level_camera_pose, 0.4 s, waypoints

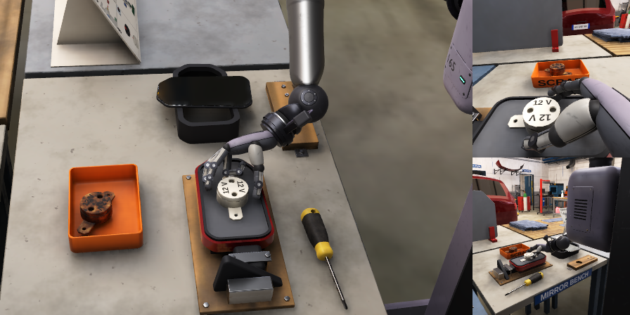R 45 900 928, -17 59 -79, -98 -3 19, 70, tips 13 -2 105, 20 80 106, 5 81 106, -9 34 52. Base. Camera 969, 4 67 74, 100 -6 0
R511725482483559421402497519070t500500500i500500500m500500500r500500500 B500500500

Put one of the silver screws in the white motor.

R512718484483561422402497519070m500499500r500500503
